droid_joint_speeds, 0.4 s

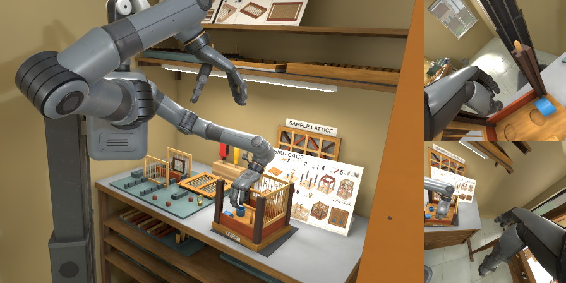R joints 99 138 -52 139 -58 82 -149, 301 -241 1441, 0 0 -100, 100 0 0, 96, tips 17 -13 122, 29 106 123, 6 107 125, -18 107 121. L joints 47 29 -54 78 94 -93 -97, 481 50 985, -4 -2 -100, 83 55 -5, 17, tips 16 -30 123, 25 -63 124, 6 -64 124, -13 -40 67. Torso joints 857. Camera 94 -1092 1588, 22 93 -29, 98 -21 6

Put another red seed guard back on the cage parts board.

[0.00, 0.00, 0.00, 0.00, 0.00, 0.00, 0.00, 0.00, 0.000, 0.000, 0.000, 0.000, 0.000, 0.000, 0.000, 0.000, 0.000, 0.000, 0.000, 0.000, -0.04, -0.15, -0.09, -0.30, -0.09, 0.11, -0.21, 0.82, 0.000, 0.000, 0.000, 0.000, 0.000, 0.000, 0.000, 0.000, 0.000, 0.000, 0.000, 0.000, 0.000]
